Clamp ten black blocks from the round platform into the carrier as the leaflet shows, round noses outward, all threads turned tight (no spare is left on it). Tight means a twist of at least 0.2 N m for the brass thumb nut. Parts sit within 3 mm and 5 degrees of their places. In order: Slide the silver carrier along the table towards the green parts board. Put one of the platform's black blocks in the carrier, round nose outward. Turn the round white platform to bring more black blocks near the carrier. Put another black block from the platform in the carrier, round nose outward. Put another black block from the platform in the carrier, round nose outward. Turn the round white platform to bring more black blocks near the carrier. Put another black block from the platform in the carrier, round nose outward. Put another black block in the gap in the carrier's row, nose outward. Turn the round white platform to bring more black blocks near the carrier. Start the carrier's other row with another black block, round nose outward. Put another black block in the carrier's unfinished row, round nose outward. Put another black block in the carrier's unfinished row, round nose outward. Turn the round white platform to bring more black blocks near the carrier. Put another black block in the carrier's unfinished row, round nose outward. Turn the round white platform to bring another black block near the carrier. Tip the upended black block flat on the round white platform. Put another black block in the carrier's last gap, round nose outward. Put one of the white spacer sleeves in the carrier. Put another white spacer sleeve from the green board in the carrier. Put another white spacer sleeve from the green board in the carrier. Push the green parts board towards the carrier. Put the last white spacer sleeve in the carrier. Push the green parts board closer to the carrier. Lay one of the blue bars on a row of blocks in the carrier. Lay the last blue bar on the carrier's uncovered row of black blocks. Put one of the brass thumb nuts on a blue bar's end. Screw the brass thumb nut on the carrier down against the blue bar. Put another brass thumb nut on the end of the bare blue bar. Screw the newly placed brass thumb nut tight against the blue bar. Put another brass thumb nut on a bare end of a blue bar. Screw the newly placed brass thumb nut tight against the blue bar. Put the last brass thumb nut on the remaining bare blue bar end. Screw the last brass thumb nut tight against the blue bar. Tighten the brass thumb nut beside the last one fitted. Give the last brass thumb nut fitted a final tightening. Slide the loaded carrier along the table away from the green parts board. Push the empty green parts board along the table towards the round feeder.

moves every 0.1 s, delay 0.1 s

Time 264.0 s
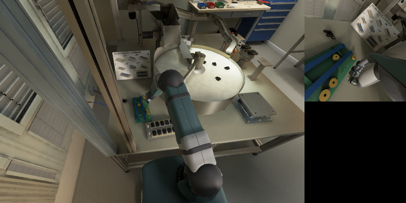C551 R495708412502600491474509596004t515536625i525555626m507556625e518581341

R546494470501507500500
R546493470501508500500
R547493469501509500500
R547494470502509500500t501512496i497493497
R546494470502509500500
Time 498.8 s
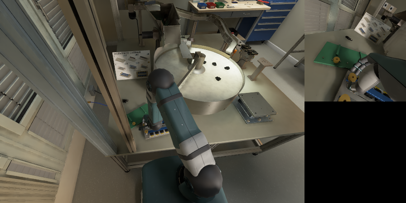C551 R485714364481598496481500598031t515523624i524570625m506570625e506575334

R498500499505480487500
R497499499506480487500
R497500498506480488500
R498500497507480488500
R498500498507483491500
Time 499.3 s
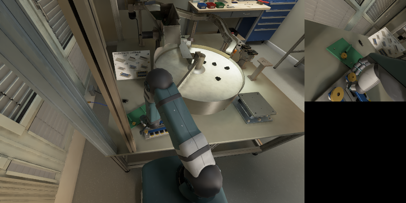C551 R484714364505600503447500585031t515524624i524570625m506570625e504574332

R499500499504491495500
hold
hold
Rt500502500i500497500m501496500
Rt500511500i500489500m501488500
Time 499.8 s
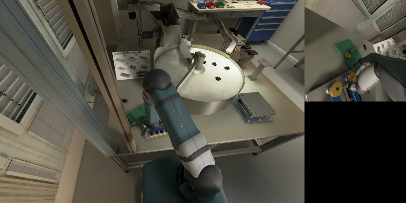C551 R484714363513599511434500575031t515524624i524570625m506570625e503574331

hold
Rt500509500i499495500m500494500
R500500500t501503499i499498499m499498498
Rt502518494i498492497m499491495
Rt504531487i497484494m499485492
Rt505536483i497481493m499483491
Rt505536483i497480492m499482491
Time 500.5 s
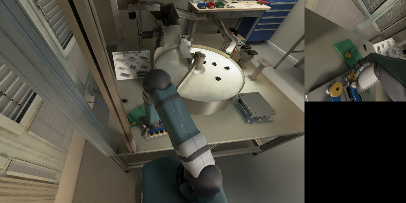C551 R484714363513599511434500576016t515531624i524563625m507561625e503574331

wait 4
Rt505534484i495482493m497483492
hold
R499500500498504502500t504533485i496482493
R500500501496509505500
R501499502495513507500t506534484i498481493
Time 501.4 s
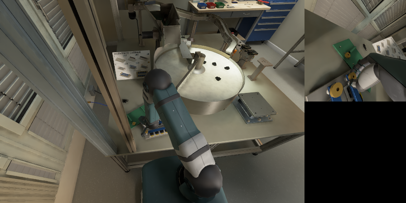C551 R484715363511599509438500578016t514531624i524562625m507561625e503574331

R501499502495514508500
R501499502495514508500
R501499501496514508500t508533485i496484494m499484493
R501499501496514509500t509532486i496485494
R502499501496514509500t511531487
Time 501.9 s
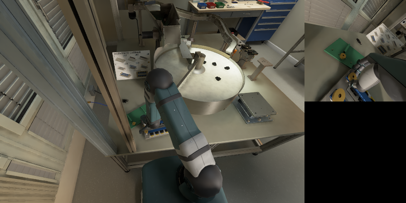C551 R484714363497600499458500591015t510531624i525560625m507561625e505574332

R502500501497514509500t512530488i496487495m498484493
R502500501497513509500t512529488i496488495m497485493
R501500501498509506500t513528489
R501500501499504503500t515527489
Rt516528488
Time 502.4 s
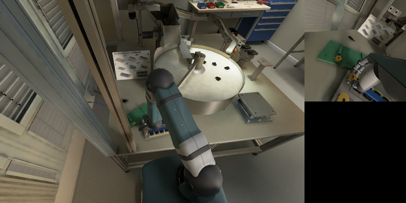C551 R484714364484599496477500597015t508531623i524560625m505562625e506575333

Rt516530488i497487495
R500500500500500500500t516532486i497485494m500485493
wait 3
Rt515530488m501487494
Rt508515496i498492498m501494498
Rt500499500i500501500m499500500
R500500501t500498500i500502500m499502500
R500500501t500496500i500504500m499504500
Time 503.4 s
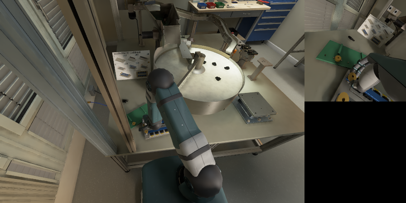C551 R485714364484599496477500597016t508530623i524562626m504561625e506575333

Rt503493500i500508500m501509500
Rt506493501m502509500
Rt506495501m502506500
R500500500t504499501i499501500m502502500
Rt502501500
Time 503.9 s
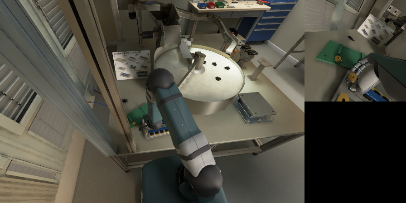C551 R485714364484599496478500597033t514522624i524570625m505570625e506575333

R499500500501494496500
R498500499503487491500
R498500499504483489500
R498499499505483489500
R498499499505483490500
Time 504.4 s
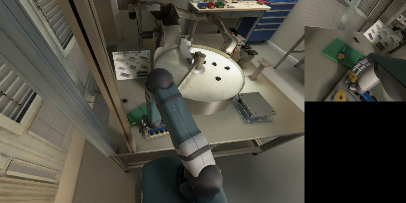C551 R485714364497600499460500592032t515523624i523570625m506570625e505574333

R498500498505483490500
R498500498506483490500
R499500498507485491500
R499500499505490495500
hold
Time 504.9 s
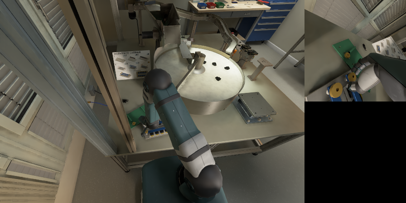C551 R485714363513599511435500576031t515523624i523570625m506570625e503574331

hold
hold
Rt500511500i500489500m500489500
R500500501
Rt500504500i500497500m500498500
Rt501510497i499497498m500499498
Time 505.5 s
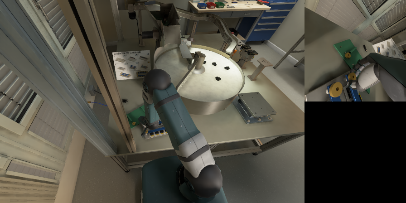C551 R484714364513598512434500575019t515528625i524563626m506562625e503574331

Rt503525490i498490495m499493495
Rt504536483i498483493m499485493
R499500501
R498499501499501501500t504535484i497481493m500486494
R499499502497506503500
R500499503496510506500
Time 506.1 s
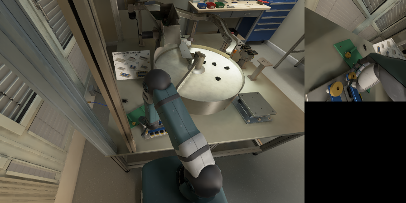C551 R484715363513599511435500576016t514531624i524563625m506561623e503574331

R500499502495513507500t506535483
R500499502495514508500
R501499502495514508500
R501499502496514508500
R501499502496514509500
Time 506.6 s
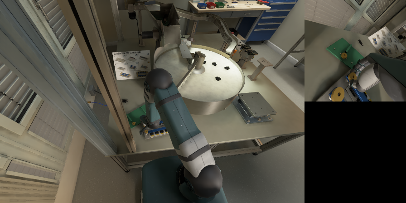C551 R484715364502600501453500588015t511531624i523561625m507561623e504574332

R502499502497514509500t511536484i498484494
R502499502497514509500
R502500502497513509500t514536483i497485494m498485493
R501500502498508506500
hold
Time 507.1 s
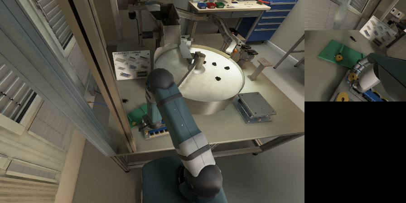C551 R485714364485599496475500597014t508532623i525560625m508562624e506575333

R500500501500501501500t516536483
hold
Rt518536483
Rt514527490i498489496m498488495
Rt505510498i499496499m499496499
Rt500499500i500501500m500501500
Rt500497500i500503500m501503500
Rt501496500i500505500m501505500
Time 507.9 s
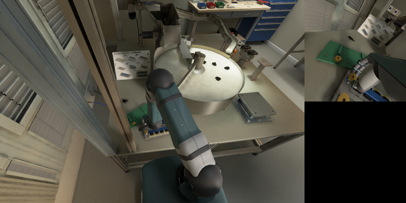C551 R484714364484599496477500597017t507530623i524561625m506563624e506575333

Rt505493500i500509500m500509500
Rt508493501i500507501m500505501
Rt508496501m499502501
Rt504500501i500501500
hold
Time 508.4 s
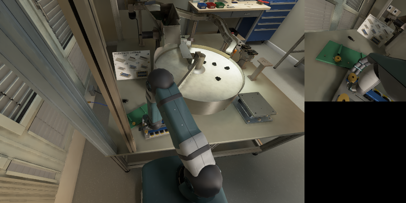C551 R485714364483599496478500598033t514522624i524570626m507570625e506575333

Rt500502500
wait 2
R492493503501496499500t500499500i500501500m500502500
R483487505503492497500
R474483508505488496500
R468482509507485495500i500501500
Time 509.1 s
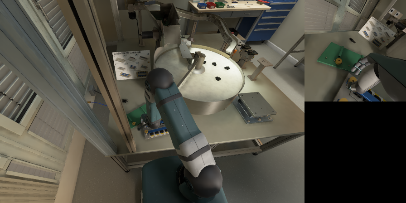C551 R481712365485599497472499596033t515522625i524570625m506571625e505573332

R464485510507484495500
R464489509507485495500
R470494508506488496500
R479498505505491498500
R489500502503495499500
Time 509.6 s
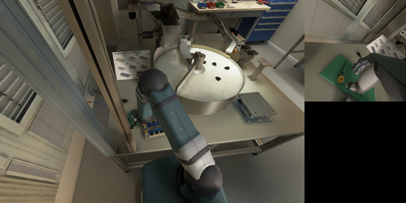C551 R465705371494600506448491585034t515522624i524571625m506571625e499570326

hold
hold
hold
R500510499
R500521499
